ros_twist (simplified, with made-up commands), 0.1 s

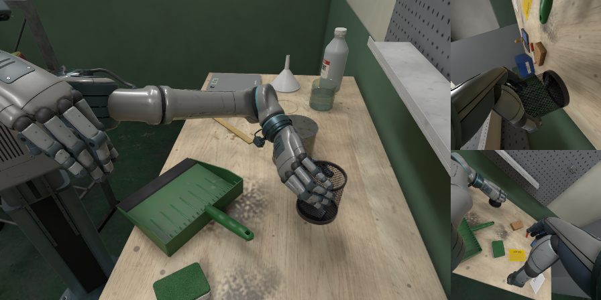R 493 142 1243, 0 0 -100, 79 61 0, 93, tips 15 -10 122, 21 103 119, 4 105 123, -13 105 119, -28 101 98. L 625 511 1046, 78 45 -44, -50 86 -1, 73, tips 16 -2 123, 21 -90 122, 4 -89 123, -13 -87 120, -28 -85 106. Camera 834 139 1461, -64 44 -63, 59 80 -4

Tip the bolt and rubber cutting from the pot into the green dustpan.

right_twist: {linear: {x: 0.000, y: 0.000, z: 0.000}, angular: {x: 0.00, y: 0.00, z: 0.00}}
right_gripper: {position: 0.093}
right_thumb: {thumb_x: 0.000, thumb_y: 0.000, thumb_z: 0.000}
right_index: {index_x: 0.000, index_y: 0.000, index_z: 0.000}
right_middle: {middle_x: 0.000, middle_y: 0.000, middle_z: 0.000}
right_ring: {ring_x: 0.000, ring_y: 0.000, ring_z: 0.000}
right_little: {little_x: 0.000, little_y: 0.000, little_z: 0.000}
left_twist: {linear: {x: -0.184, y: -0.151, z: 0.013}, angular: {x: -0.20, y: 0.04, z: -0.23}}
left_gripper: {position: 0.058}
left_thumb: {thumb_x: 0.000, thumb_y: 0.000, thumb_z: 0.000}
left_index: {index_x: 0.000, index_y: 0.000, index_z: 0.000}
left_middle: {middle_x: 0.000, middle_y: 0.000, middle_z: 0.000}
left_ring: {ring_x: 0.000, ring_y: 0.000, ring_z: 0.000}
left_little: {little_x: 0.000, little_y: 0.000, little_z: 0.000}
